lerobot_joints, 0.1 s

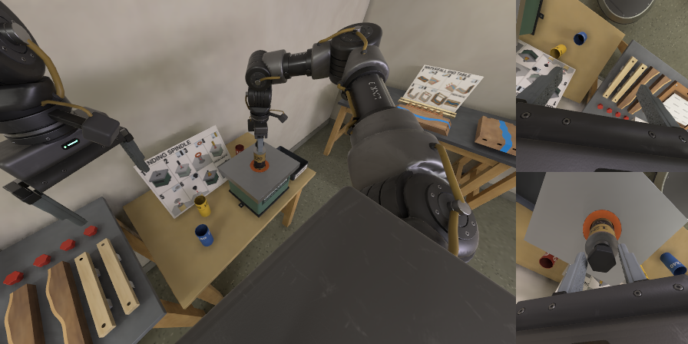R joints 112 48 -121 94 -74 13 79, 534 -415 323, 0 0 -100, -82 58 0, 46. L joints 151 2 -122 110 -40 48 -132, 404 29 543, 0 0 -100, -42 91 0, 110. Torso joints 810. Base. Camera 110 -51 784, 51 -42 -75, -64 -77 0
{"right_j1.pos": 111.5, "right_j2.pos": 48.0, "right_j3.pos": -121.1, "right_j4.pos": 94.0, "right_j5.pos": -74.3, "right_j6.pos": 13.0, "right_j7.pos": 79.2, "right_grip.pos": 42, "left_j1.pos": 151.2, "left_j2.pos": 2.0, "left_j3.pos": -121.8, "left_j4.pos": 110.2, "left_j5.pos": -39.7, "left_j6.pos": 48.2, "left_j7.pos": -132.3, "left_grip.pos": 100, "t1.pos": 810.4, "forward.pos": 0.0, "left.pos": 0.0, "turn_left.pos": 0.0}

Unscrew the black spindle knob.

{"right_j1.pos": 111.7, "right_j2.pos": 47.9, "right_j3.pos": -121.6, "right_j4.pos": 94.0, "right_j5.pos": -74.0, "right_j6.pos": 13.1, "right_j7.pos": 107.3, "right_grip.pos": 42, "left_j1.pos": 151.3, "left_j2.pos": 2.0, "left_j3.pos": -121.8, "left_j4.pos": 110.2, "left_j5.pos": -39.7, "left_j6.pos": 48.2, "left_j7.pos": -132.3, "left_grip.pos": 100, "t1.pos": 809.9, "forward.pos": -0.1, "left.pos": 0.0, "turn_left.pos": 0.0}
